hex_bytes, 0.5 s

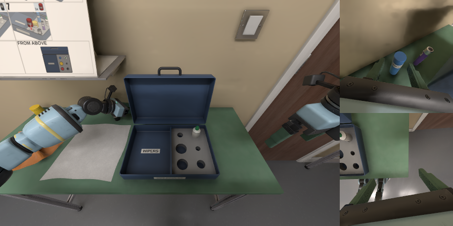R 330 268 174, -3 100 8, 98 1 18, 110. L -197 413 467, 59 57 57, 70 -1 -71, 58. Base. Head 0 44. Camera 460, 0 69 72, 100 0 0

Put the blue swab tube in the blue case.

8008008008008008000008087FA842800800800D4F800800800800800
